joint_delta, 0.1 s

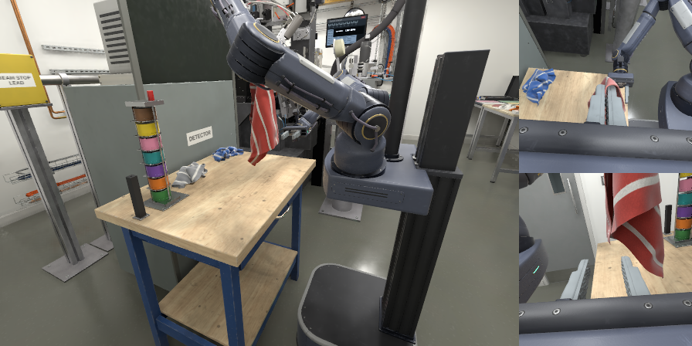R joints 57 59 38 113 33 55 -139, 375 -94 997, 1 100 -4, 100 -1 -8, 40. L joints 37 49 102 79 -30 78 -37, 451 47 1328, 0 -82 -57, -100 0 0, 2. Torso joints 588. Base. Camera 20 907 1247, 42 -83 -37, -90 -44 -3

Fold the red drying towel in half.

R483510501491495501503494 L500500500500500500500498
